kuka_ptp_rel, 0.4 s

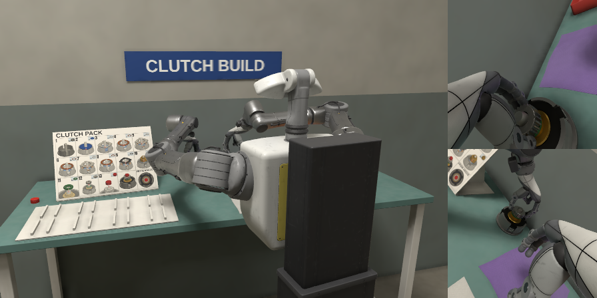R joints 89 55 -75 120 64 -71 71, 639 -59 152, 0 0 -100, 94 34 0, 65, tips 12 10 134, 26 92 135, 7 92 136, -11 44 71. L joints 76 27 -44 59 71 -67 -10, 853 77 86, 5 -1 -100, -67 74 -4, 52, tips 13 -16 134, 27 -84 136, 8 -85 136, -11 -47 60. Torso joints 647. Base. Camera -757 542 564, 90 -36 -25, -37 -93 0

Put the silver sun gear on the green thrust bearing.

R: GRIP(65.4)
L: GRIP(71.5)
L: SET_thumb({thumb_x -1.6, thumb_y 10.8, thumb_z 0.0})
L: SET_index({index_x -0.8, index_y -11.4, index_z 0.1})
L: SET_middle({middle_x -1.0, middle_y -13.0, middle_z -0.2})
L: SET_ring({ring_x 0.0, ring_y 3.3, ring_z 7.2})
